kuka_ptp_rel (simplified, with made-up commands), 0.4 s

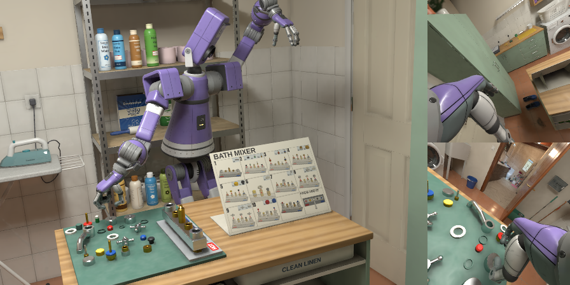R joints 24 37 29 78 -10 -94 65, 320 -656 80, 1 0 -100, -25 -97 -1, 19, tips 17 23 106, 17 71 108, 6 44 74, -10 40 66. L joints 16 133 35 95 126 -83 28, 349 279 616, 0 0 -100, -100 0 0, 96, tips 15 12 123, 21 -106 124, 4 -106 125, -13 -107 122. Torso joints 526. Base. Camera 1831 -1331 704, -76 60 -24, 63 78 -7

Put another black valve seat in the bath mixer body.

R: PTP_REL {A1 1.91, A2 4.73, A3 5.07, A4 -14.68, A5 -2.48, A6 2.55, A7 8.10}
R: GRIP(18.5)
L: PTP_REL {A1 -0.01, A2 0.01, A3 0.01, A4 -0.07, A5 0.00, A6 -0.01, A7 -0.04}
